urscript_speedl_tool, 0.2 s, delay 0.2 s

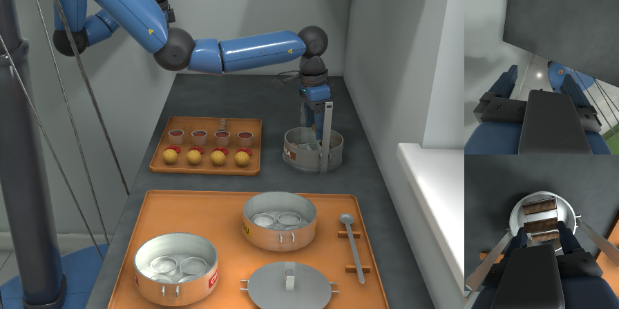R 214 588 1305, 12 99 3, 21 0 -98, 65. L -214 527 1819, 13 99 11, 14 9 -99, 94. Base. Camera 1494, 0 45 89, 100 0 0

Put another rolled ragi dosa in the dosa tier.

speedl(in_tool([-0.010, 0.001, 0.100, 0.00, 0.00, 0.00]), a=5) # right
rq_move(83) # right
speedl(in_tool([0.000, 0.000, 0.000, 0.00, 0.00, 0.00]), a=5) # left
rq_move(0) # left
set_base([0.000, 0.000, 0.00])
